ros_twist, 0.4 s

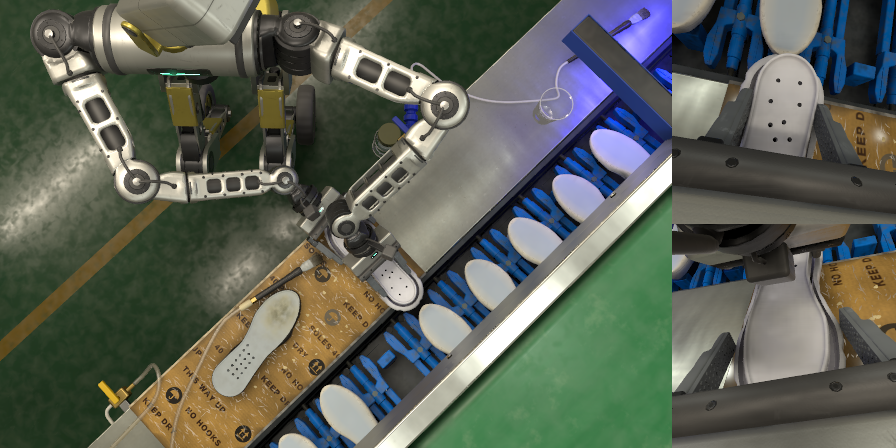R 400 340 28, 56 76 -33, 80 -60 0, 106. L 488 427 46, 56 55 -62, 70 -71 1, 62. Camera 488 305 1274, -10 -1 -100, -3 100 0

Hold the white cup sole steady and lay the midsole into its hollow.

right_twist: {linear: {x: 0.000, y: 0.000, z: 0.000}, angular: {x: 0.00, y: 0.00, z: 0.00}}
right_gripper: {position: 0.102}
left_twist: {linear: {x: 0.000, y: 0.000, z: -0.002}, angular: {x: 0.01, y: -0.01, z: -0.02}}
left_gripper: {position: 0.077}
